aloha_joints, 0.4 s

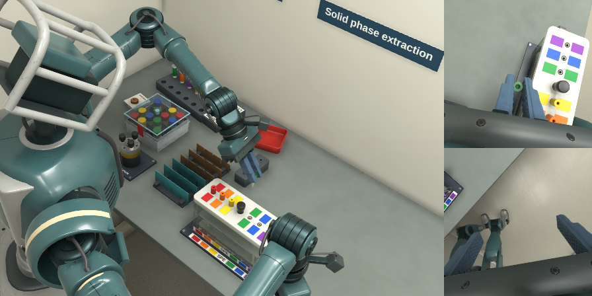R joints 102 77 -81 110 -80 108 -145, 381 -380 277, 0 0 -100, 0 -100 0, 110. L joints 105 33 -108 107 -93 47 24, 495 19 197, 32 -44 -84, -80 -60 0, 13. Torso joints 442. Base. Camera 59 -855 1188, 27 68 -68, 95 -32 6
[1.835, 0.574, -1.879, 1.863, -1.627, 0.813, 0.421, 0.12, 1.778, 1.343, -1.420, 1.924, -1.404, 1.885, -2.531, 1.00, 0.442, 0.000, 0.000, 0.000]

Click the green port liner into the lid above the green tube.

[1.830, 0.380, -1.864, 1.829, -1.640, 0.784, 0.479, 0.00, 1.778, 1.343, -1.419, 1.924, -1.403, 1.885, -2.531, 1.00, 0.442, 0.000, 0.000, 0.000]
